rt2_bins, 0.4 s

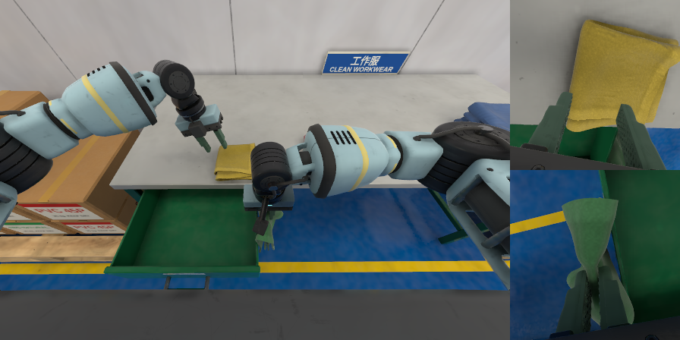R 399 -34 812, 0 -3 -100, 0 100 -3, 9. L 591 121 888, 0 -27 -96, 1 -96 27, 45. Base. Head 0 52. Camera 202 0 1266, 61 0 -79, 0 -100 0

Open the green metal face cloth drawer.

0 128 151 124 123 128 129 242 128 128 128 128 128 128 150 128 128 128 128 128
